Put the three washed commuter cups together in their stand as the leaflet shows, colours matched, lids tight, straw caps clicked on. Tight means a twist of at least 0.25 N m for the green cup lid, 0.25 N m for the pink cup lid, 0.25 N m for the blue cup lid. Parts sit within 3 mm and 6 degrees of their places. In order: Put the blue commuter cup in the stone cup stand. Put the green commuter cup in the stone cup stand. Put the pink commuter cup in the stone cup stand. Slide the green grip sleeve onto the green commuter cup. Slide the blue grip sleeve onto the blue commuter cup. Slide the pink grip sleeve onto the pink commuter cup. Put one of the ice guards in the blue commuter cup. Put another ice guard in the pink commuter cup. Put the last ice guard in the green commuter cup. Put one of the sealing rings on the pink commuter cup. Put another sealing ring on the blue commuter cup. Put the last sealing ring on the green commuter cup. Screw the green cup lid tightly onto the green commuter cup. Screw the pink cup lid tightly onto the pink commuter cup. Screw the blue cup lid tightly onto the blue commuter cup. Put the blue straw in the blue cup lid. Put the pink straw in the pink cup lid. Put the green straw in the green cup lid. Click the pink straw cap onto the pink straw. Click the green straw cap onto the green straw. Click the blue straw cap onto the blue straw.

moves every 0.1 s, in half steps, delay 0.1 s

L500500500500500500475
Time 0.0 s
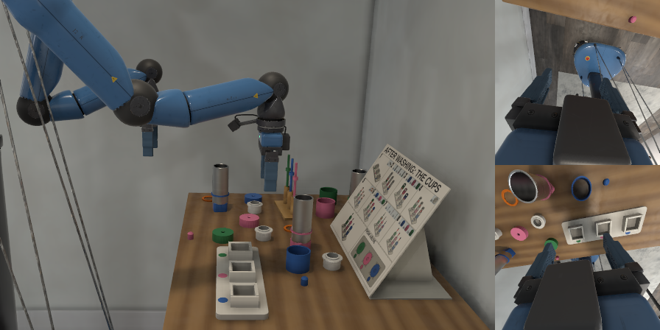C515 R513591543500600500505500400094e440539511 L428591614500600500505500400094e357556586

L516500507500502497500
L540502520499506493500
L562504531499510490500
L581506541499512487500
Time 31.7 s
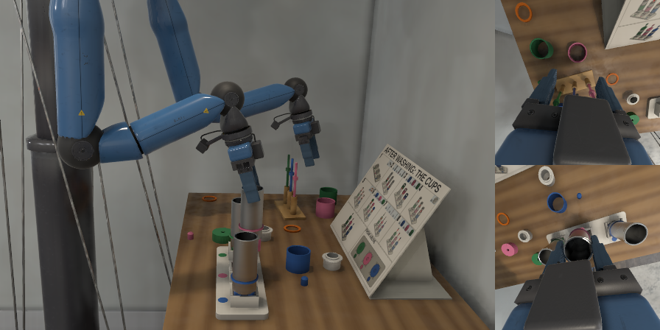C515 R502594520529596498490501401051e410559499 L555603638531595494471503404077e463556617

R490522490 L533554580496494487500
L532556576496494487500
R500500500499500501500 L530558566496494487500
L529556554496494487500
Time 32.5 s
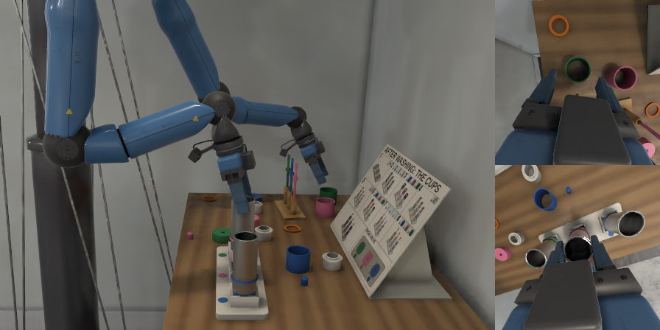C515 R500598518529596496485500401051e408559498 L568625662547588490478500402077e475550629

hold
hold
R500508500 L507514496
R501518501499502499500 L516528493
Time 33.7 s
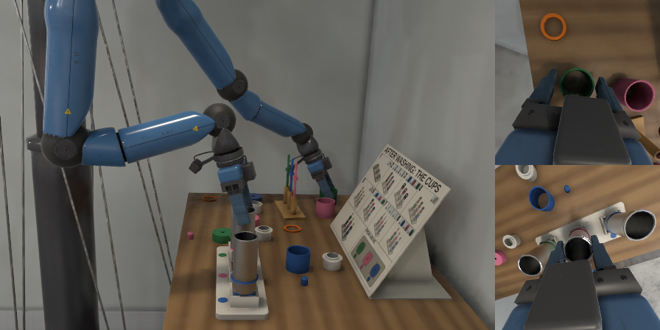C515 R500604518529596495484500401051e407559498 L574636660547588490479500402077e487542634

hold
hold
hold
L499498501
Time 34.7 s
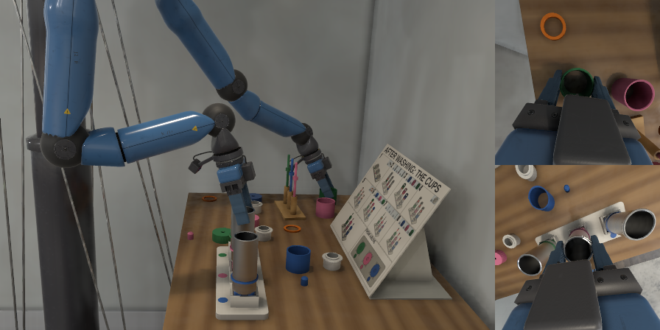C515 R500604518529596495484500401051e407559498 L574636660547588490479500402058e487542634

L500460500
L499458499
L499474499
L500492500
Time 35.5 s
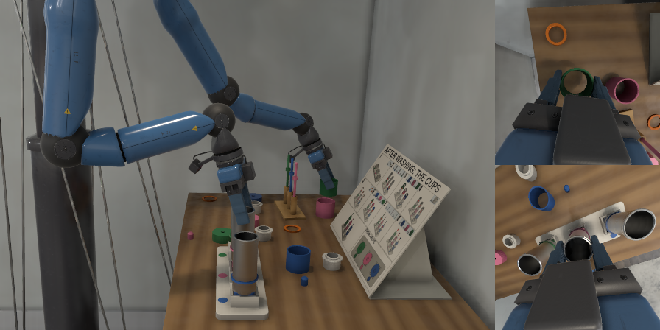C515 R500604518529596495484500401051e407559498 L574628660547588490479500402058e481546630

R500520500
R499518499
R500512500501500499514
R500506500
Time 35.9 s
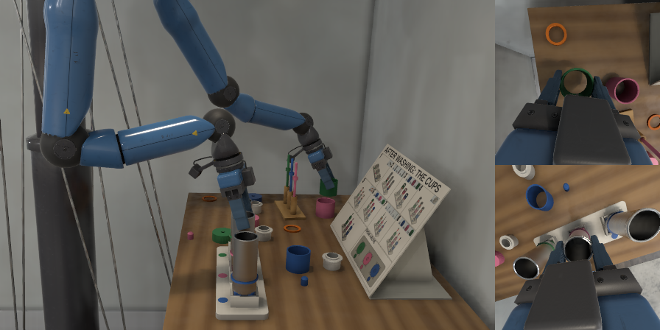C515 R500608518529595495484500401051e406559498 L574627660547588490479500402058e481546630

hold
hold
hold
hold
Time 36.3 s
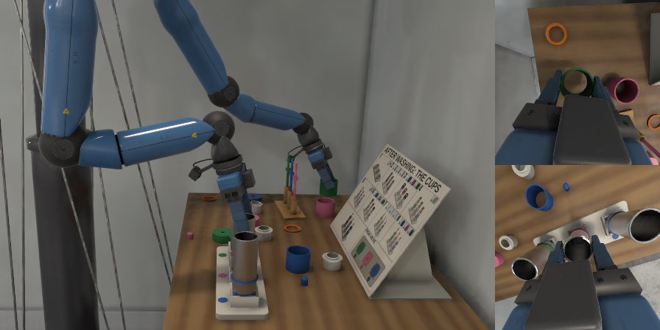C515 R500609518530595496484501401061e406559498 L574627660547588490479500402058e481546630

R497496500 L497496497500502500500
R490474501 L484478490499506501500
R489452503500500503500 L469460483499510501500
R507450499501500513500 L456444468499512499500
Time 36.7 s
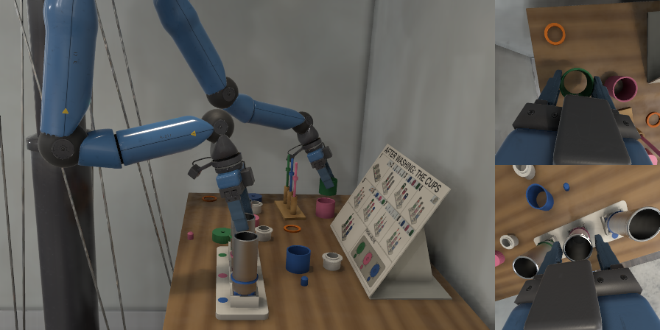C515 R499605518529595496484500401065e406558497 L572624658546588488476500403058e476550628

R531464494504500521500 L450436451497514500500
R554490488506500528500 L456436434497512500500
R566516481504500533500 L464444422497510500500
R559526480503500528500 L473454411499508499500
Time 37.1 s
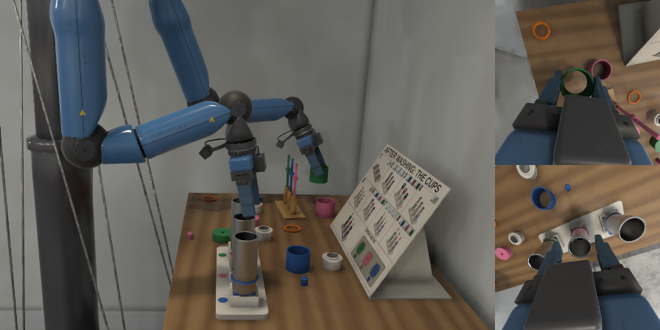C515 R507600517513599499484501401065e426559503 L561610647545588483467499406058e462556619

R539524483500500520500 L477460404
R515514490500500508500 L474466401497502497500
L471468401
R497498500500500500500 L463470404499502499500
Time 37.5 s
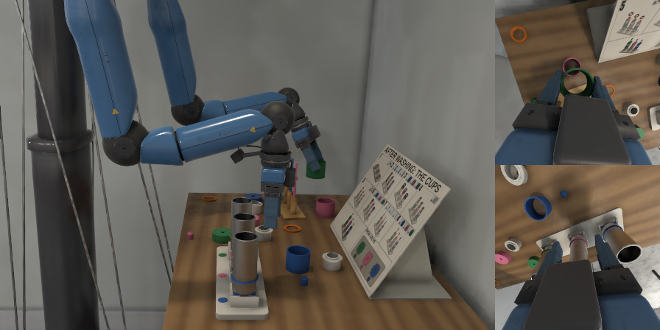C515 R514604513500600500484500401065e436558504 L556602626546587482465499406058e451559611

L458474405
L453478408
L447480411
R500500500 L444482414
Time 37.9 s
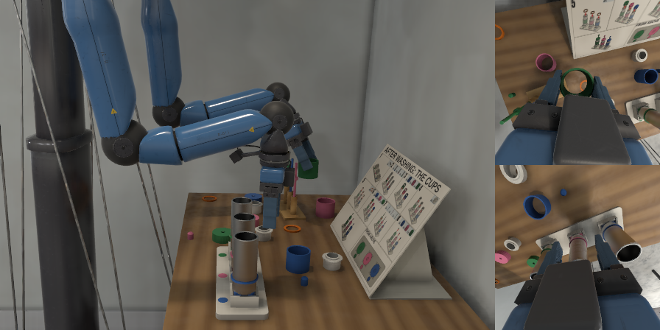C515 R514604514500600500484500401065e436558504 L545597605546587482464499407058e438560608

L440482415
L439480417500502500500
L437482418
L437484418
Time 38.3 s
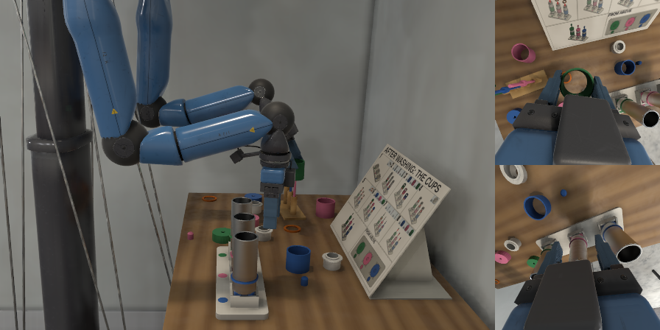C515 R514604514500600500484500401065e436558504 L532592586546587482464500407058e427559610

L439484417
L439486417
L436486417
L436486417
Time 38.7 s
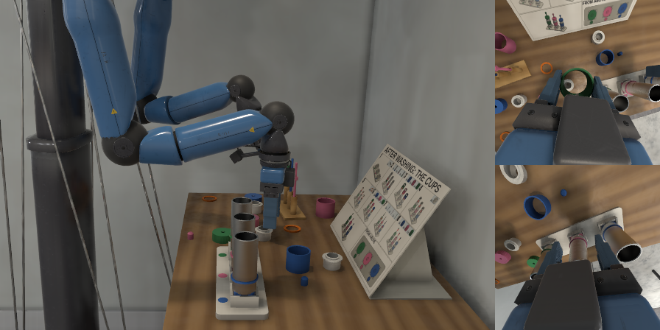C515 R514604514500600500484500401065e436558504 L520589571546587482464500407058e423558616

L436488417501500501500
L439494420
L443500427
L460514446500502503500
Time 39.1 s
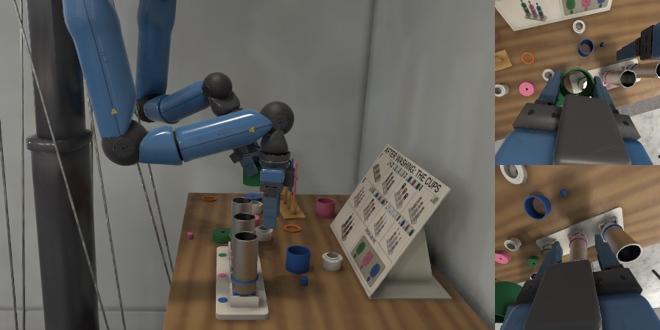C515 R514604514500600500484500401065e436558504 L504587551547587483464501407058e430558621

L476526468
L490518485
hold
hold
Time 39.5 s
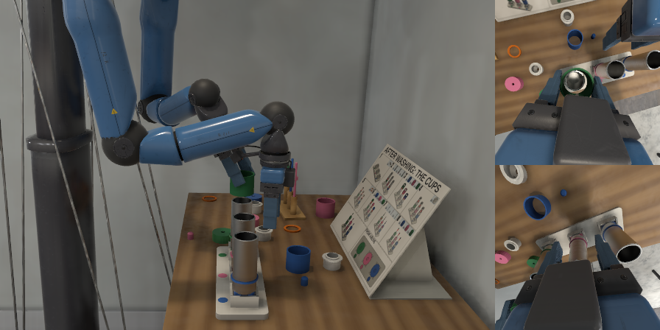C515 R514604514500600500484500401065e436558504 L499590545545587483464500407058e431558621

L500500500
L500502500
L500510500
L501520501
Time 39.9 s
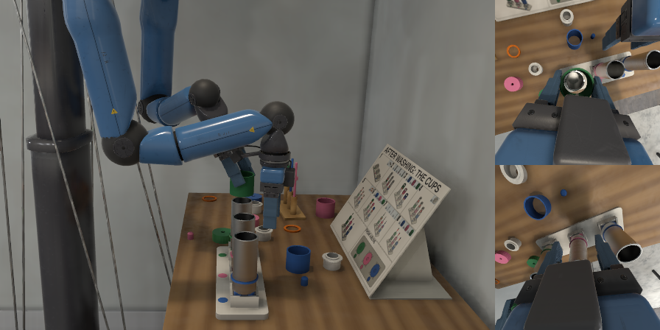C515 R514604514500600500484500401065e436558504 L499591545545587483464500407058e431558621

L501522501
L501520501
L501518501
L499516501
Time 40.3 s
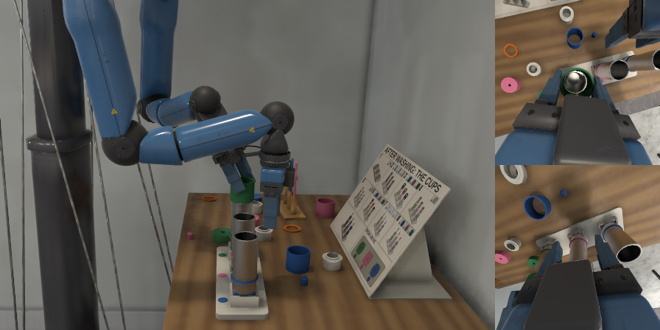C515 R514604514500600500484500401065e436558504 L499596545545587483464500407058e430558622

hold
L500502500
L500500500
hold
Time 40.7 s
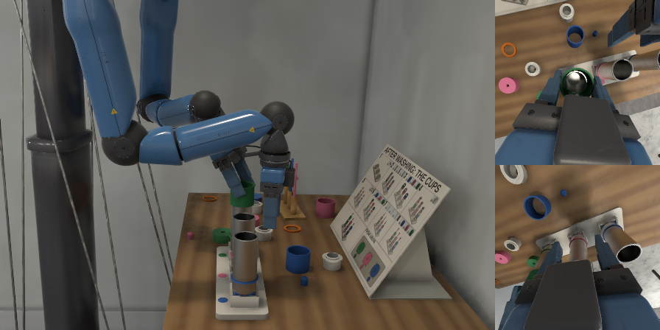C515 R514604514500600500484500401065e436558504 L499597545545587483464500407058e430558622

L500504500
L500520500
L500540500
L500556500
L500566500
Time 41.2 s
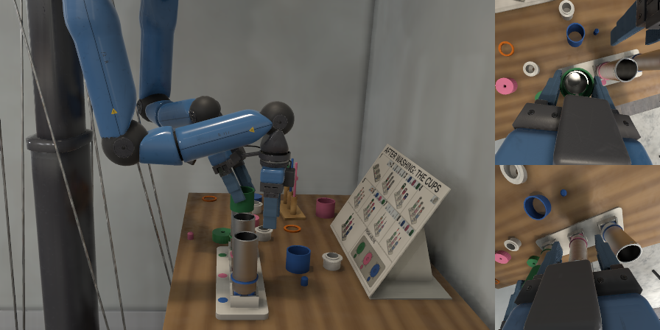C515 R514604514500600500484500401065e436558504 L500604545545587483464501407058e430558622

L500564500
L500552500
L500534500
L499520501500500500515
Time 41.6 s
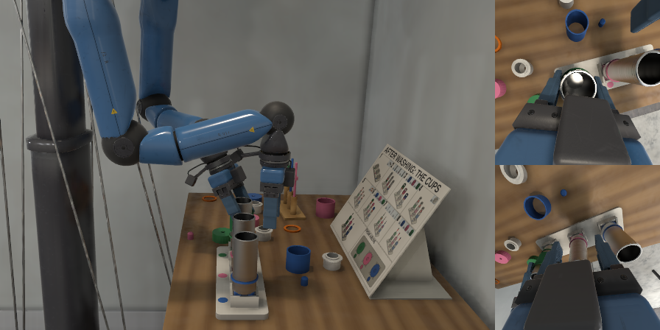C515 R514604514500600500484500401065e436558504 L500617545545587483464501407058e430558622

hold
hold
L500502500
hold
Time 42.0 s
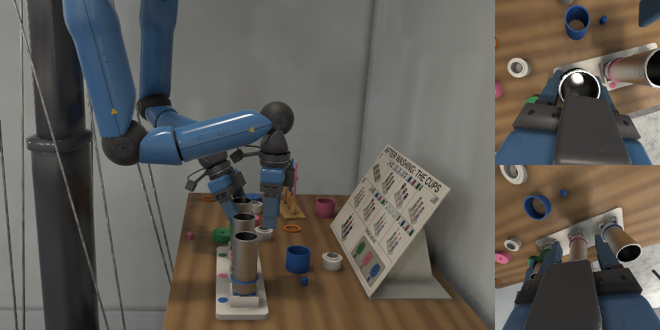C515 R514604514500600500484500401065e436558504 L499618545546587483464500407058e430558622

hold
L497496500
L487476504
R503502503499500499512 L477456509
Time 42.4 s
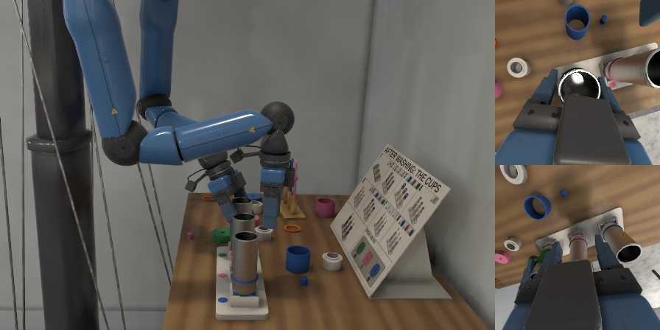C515 R514604514500600500484500401065e436558504 L499618545545587483464500407073e430558623

R511512520497510494500 L469440511
R523524537494520492500 L465432516
R533532549493526490500 L469434526503500506500
R539536558493528487500 L480442540504500513500
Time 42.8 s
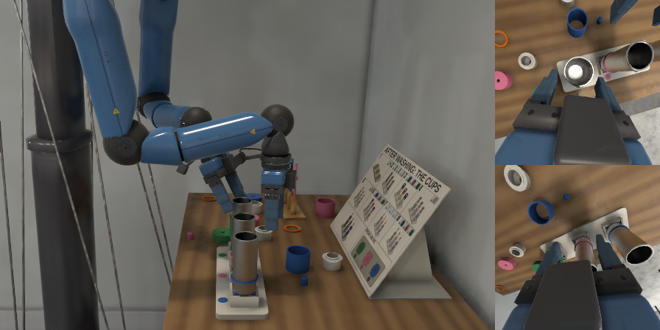C515 R518608519504600497474498403077e438558506 L492604548545588483463501407073e428556629

R539538561494530486500 L506466562506500520500
R539538558496530484500 L532492582510500524500
R539540555496530484500 L544506589511500525500
R536544549496528484500 L549512587511500525500
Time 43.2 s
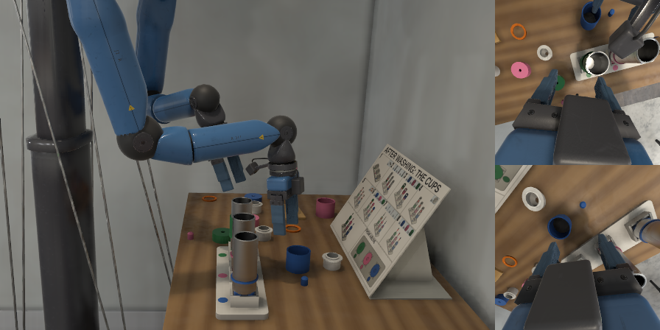C515 R526617532513599490453497412077e445556511 L495598563531594488463500407073e421556624

R527542532497522486500 L550516586510498524500
R518538515499516490500 L550518586510498524500
R510522504500508494500 L547518583510500524500
L543516576510500521500
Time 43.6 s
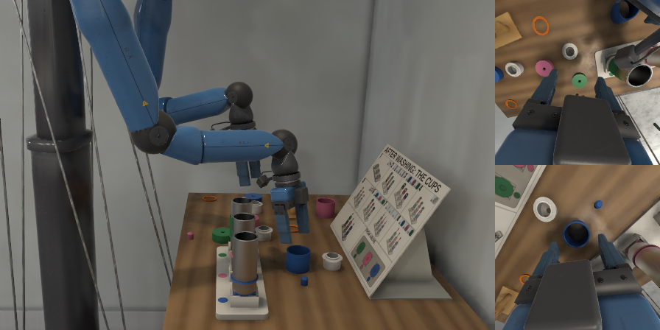C515 R532626538519597485439499420077e449554515 L506602582512599494464499407073e426559612

L534512562509500517500
L526510545507500513500
L514506525
hold
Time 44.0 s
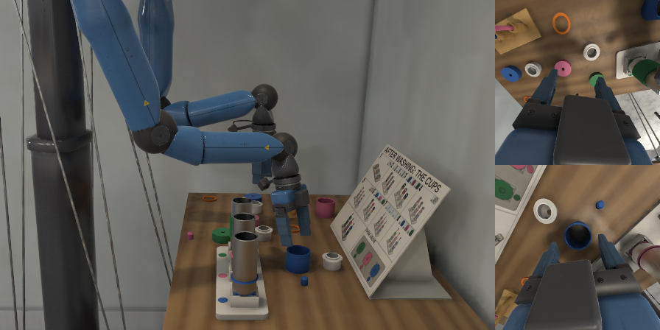C515 R532626538520597485439500421077e449554515 L513604594501600499463499407073e435560609

hold
hold
R503514497
R507528493
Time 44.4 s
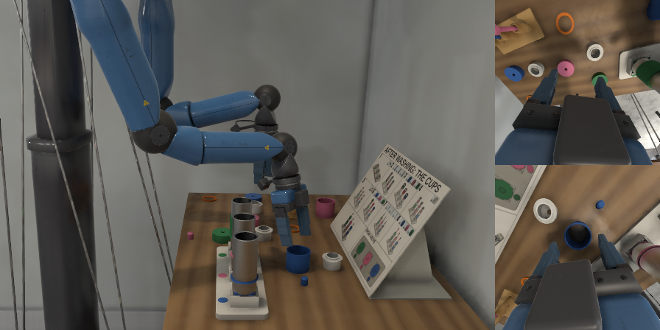C515 R532626538520597485439500420077e449554515 L513604595501600500463500407073e435560609

R508536491
R510538493
R506534494
R504524496
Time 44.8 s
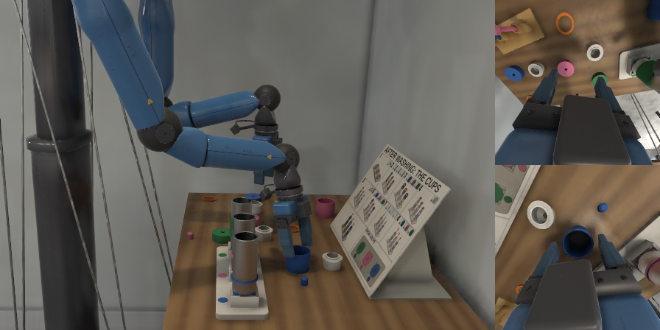C515 R534634536519597485439500420077e453553516 L513605595501600500463500407073e435560609

R503510497
R500502500
hold
R499500499500500500471
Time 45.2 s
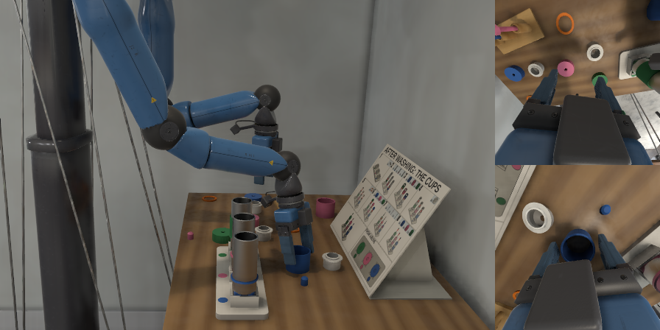C515 R534637536520597485439500420077e454552516 L513605595501600500463500407073e435560609

hold
R500500500
hold
hold
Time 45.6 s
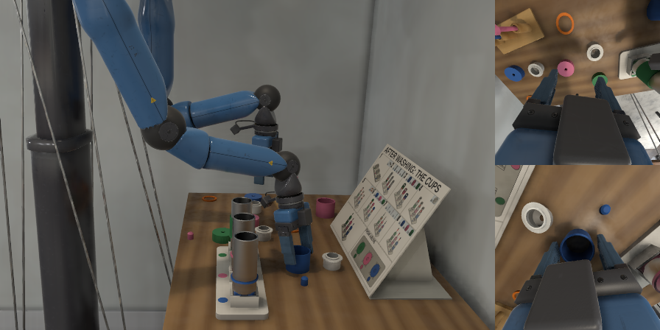C515 R534637536520597485439500421065e453552516 L513605595501600500463500407073e435560609

hold
R500496500
R500484500
R500472500
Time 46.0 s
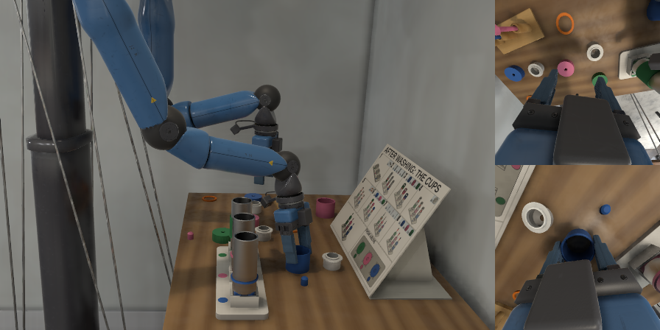C515 R534637536520597485439500420058e453552516 L513605595501600500463500407073e435560609

R500462500
R500460500
R500474500
hold
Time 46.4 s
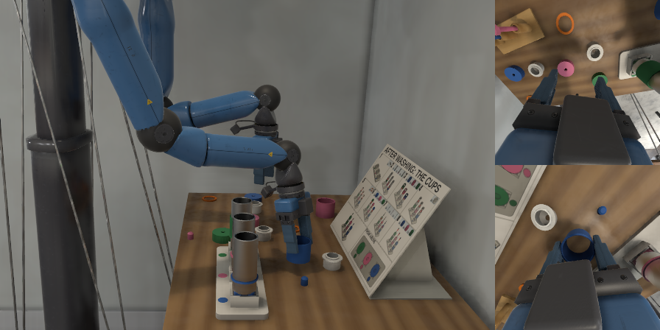C515 R534628536520597485439500420058e451553515 L513605595501600500463500407073e435560609

hold
R500500500
R497496497 L504500501500500500503
R491480486 L526504511497508500500
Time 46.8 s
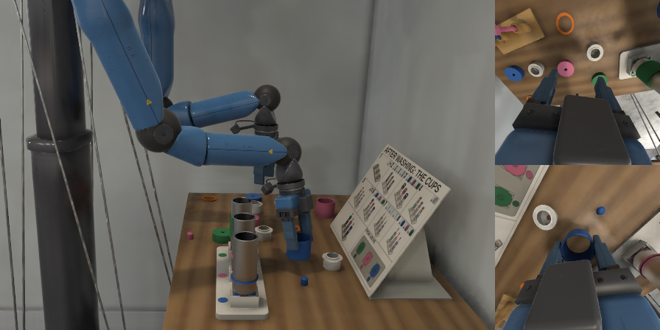C515 R534628536520597485439500420058e450554514 L513605595501600500463500407073e435560609

R484464470 L551510522496518499500
R476450456 L574514534494524497500
R470440448 L588516542493528496500
R466434441499498501500 L592518549493530493500
